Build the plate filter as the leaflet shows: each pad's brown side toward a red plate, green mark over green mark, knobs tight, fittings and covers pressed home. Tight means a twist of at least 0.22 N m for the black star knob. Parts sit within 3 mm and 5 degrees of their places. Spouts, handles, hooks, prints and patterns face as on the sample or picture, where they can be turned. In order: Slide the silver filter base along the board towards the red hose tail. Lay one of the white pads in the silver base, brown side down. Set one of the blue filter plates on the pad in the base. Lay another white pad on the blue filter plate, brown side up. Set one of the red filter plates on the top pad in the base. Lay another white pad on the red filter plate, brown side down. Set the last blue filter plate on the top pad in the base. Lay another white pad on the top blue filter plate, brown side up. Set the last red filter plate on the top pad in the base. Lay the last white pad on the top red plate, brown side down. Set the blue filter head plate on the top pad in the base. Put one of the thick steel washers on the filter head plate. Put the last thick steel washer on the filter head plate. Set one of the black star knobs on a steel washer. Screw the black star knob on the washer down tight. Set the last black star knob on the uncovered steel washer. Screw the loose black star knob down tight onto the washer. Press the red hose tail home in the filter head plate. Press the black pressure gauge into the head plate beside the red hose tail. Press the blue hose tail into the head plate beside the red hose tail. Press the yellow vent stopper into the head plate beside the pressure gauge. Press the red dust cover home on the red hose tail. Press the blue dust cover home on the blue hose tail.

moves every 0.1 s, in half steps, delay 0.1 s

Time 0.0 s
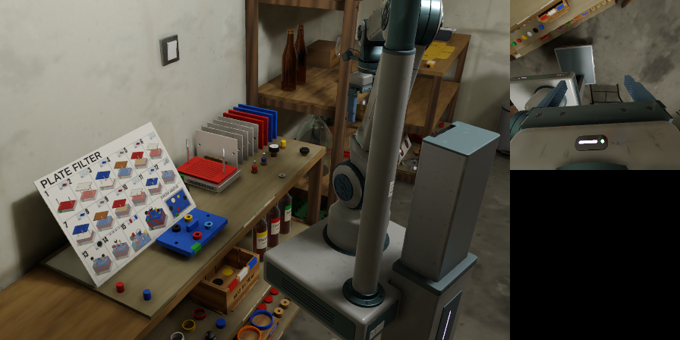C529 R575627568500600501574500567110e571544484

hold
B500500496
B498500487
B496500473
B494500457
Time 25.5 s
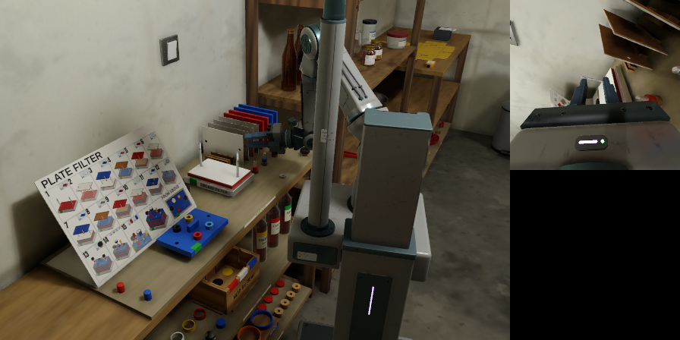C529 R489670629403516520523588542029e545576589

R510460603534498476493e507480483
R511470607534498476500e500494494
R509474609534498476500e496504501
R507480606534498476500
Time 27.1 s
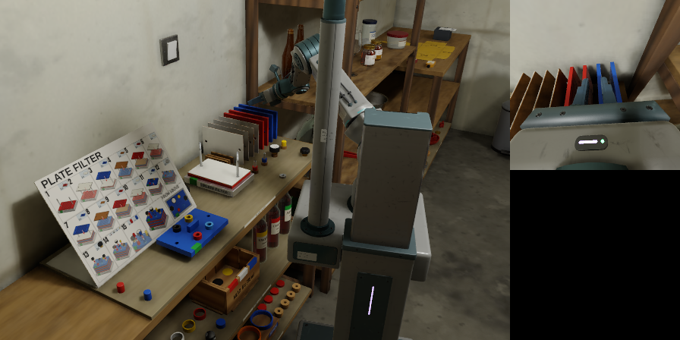C529 R491666699424549542549502587022e539592599

R499502502
hold
hold
hold
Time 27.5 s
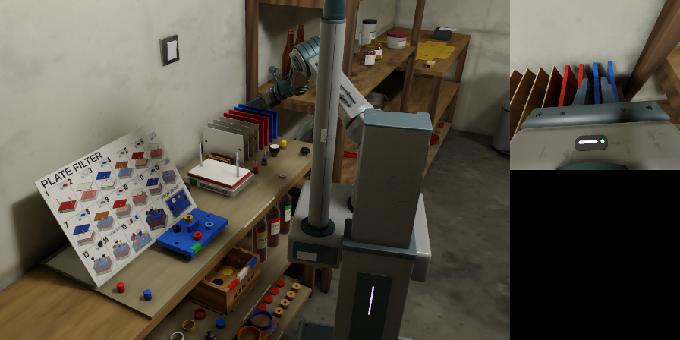C529 R491666700424549543549500587022e538593599

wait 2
R500508500
R502518501
R502534501
R504540499502500501500
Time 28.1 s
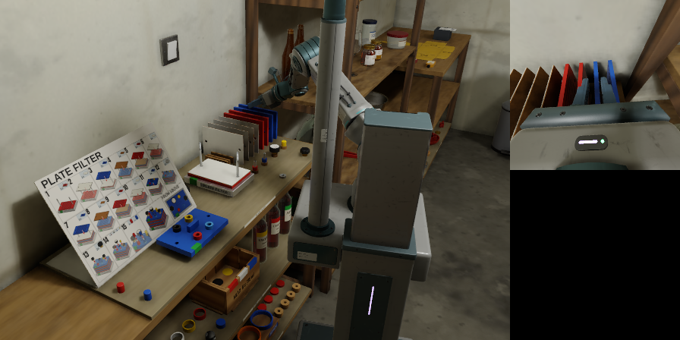C529 R491669700424549543549500587022e538595600

R502536499e491522508
R502526501
R500514500
hold
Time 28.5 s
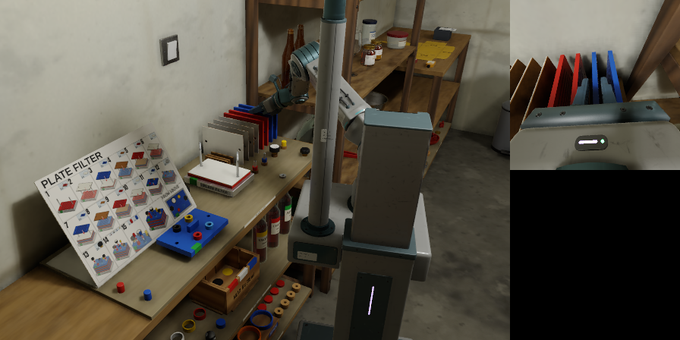C529 R492675700424548543549499587022e537598602

hold
R500500500500500500478
hold
hold
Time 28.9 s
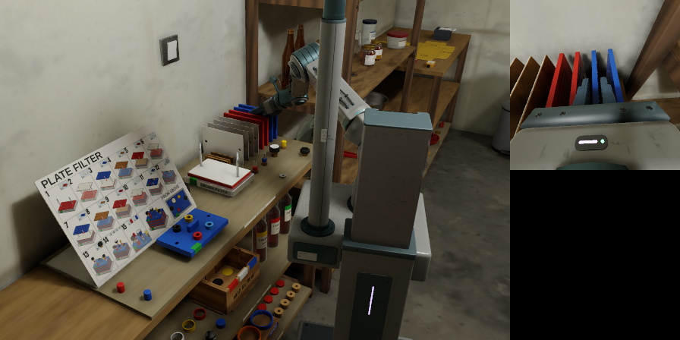C529 R492676700424548543549499587009e537598602

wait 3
R500484500
R500466500
R502430499
R507404496
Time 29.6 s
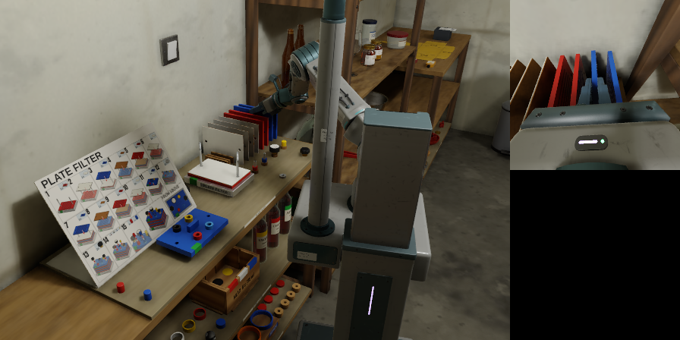C529 R492672700424549543549499587009e538595600

R512384493
R513384491
R510396486501498502500e512448466
R505414476503494503500e509456467
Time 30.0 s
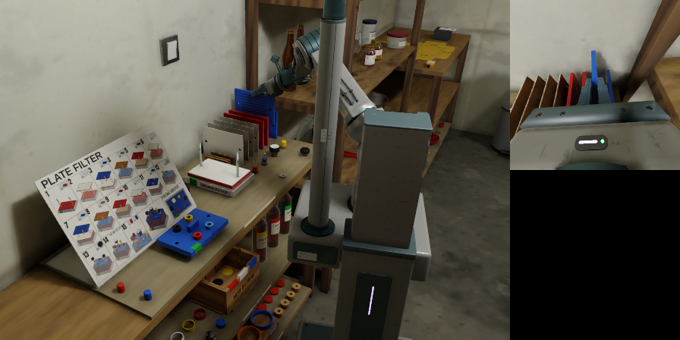C529 R494650698424549543549499587009e541582593

R493426452507486506500e510454463
R483430429509480507500
R473444405512478508500
R464460392514480508500
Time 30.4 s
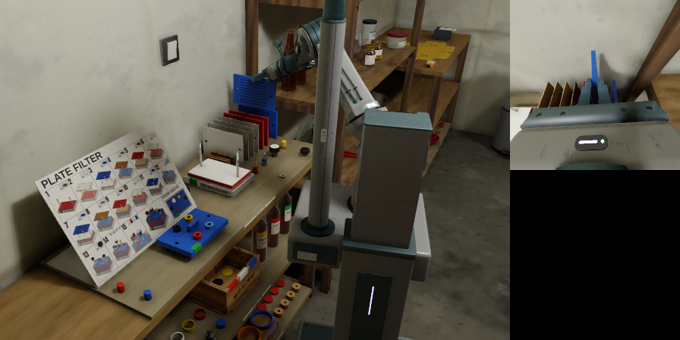C529 R492635688418544538540497591009e544572584

R456478384515482506500
R456486384517484505500e502452434
R456494385520488504500e500458434
R457500388524490503500e502462436
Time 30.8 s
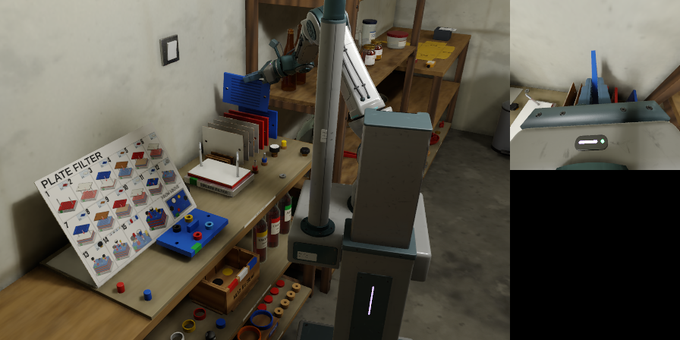C529 R484631665413536532530487595009e545562571

R457506390529494500500e504466437
R457510390532498499500e500472435
R456514392534502497500
R459518397537504494500
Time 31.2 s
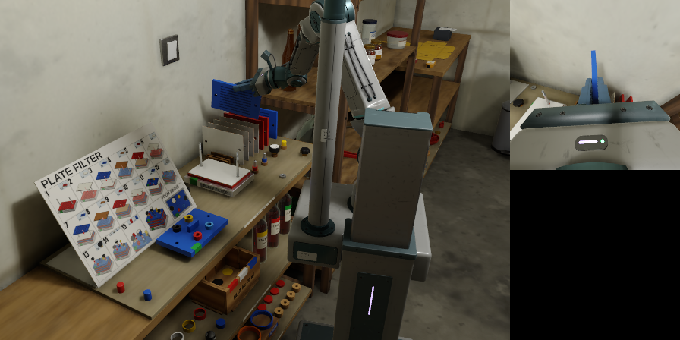C529 R476633643412529537528469591009e545556558

R462520406540506493500
R465524413540508491500
R469524420539512488500e460502443
R471526427537514486500e455508439
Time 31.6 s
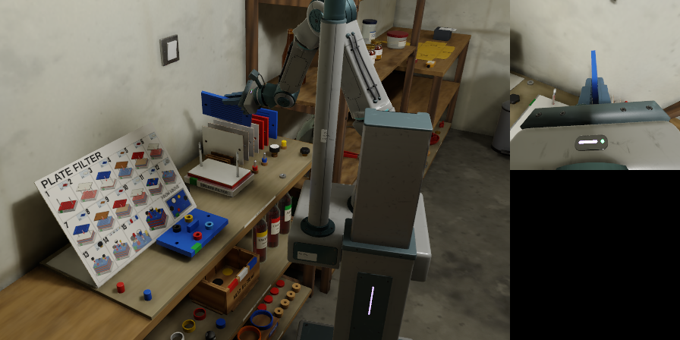C529 R468638624415523548529445578009e540554547

R473526434538516484500
R477528441536516483500
R480528446534516483500
R481530449535518481500
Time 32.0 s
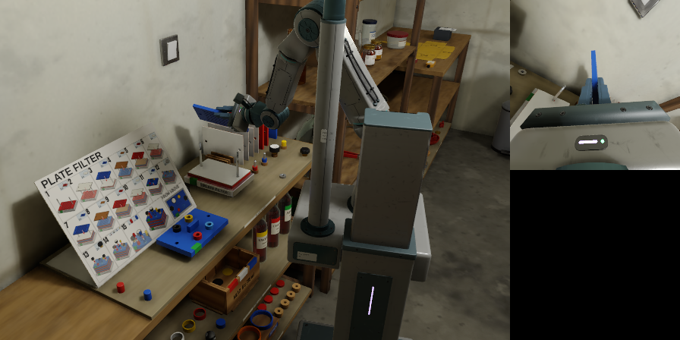C529 R463643611423518562530425559009e531558535

R480534453533518480500
R482536455531518478500
R486540463529520477500e444546449
R488544470529520477500e447548468
